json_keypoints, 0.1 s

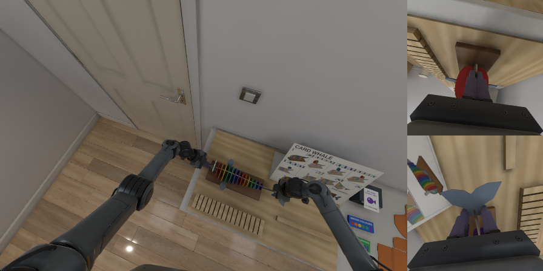R 327 -372 122, 0 0 -100, -97 23 0, 30. L 421 6 112, -16 -62 -77, 97 -25 0, 4. Base. Camera 218 8 1041, 39 5 -92, 13 -99 0
{"right": {"points": [327.1, -372.1, 242.5, 351.8, -377.8, 122.6, 303.0, -366.2, 122.4]}, "left": {"points": [440.3, 79.9, 204.6, 433.0, 3.0, 112.0, 409.8, 8.8, 112.1]}, "base": [0.0, 0.0, 0.000]}

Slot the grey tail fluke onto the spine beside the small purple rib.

{"right": {"points": [329.0, -363.7, 242.5, 339.1, -366.0, 122.5, 319.6, -361.3, 122.5]}, "left": {"points": [440.0, 79.3, 204.5, 430.2, 3.0, 111.8, 410.8, 8.0, 111.9]}, "base": [0.0, 0.1, 0.000]}
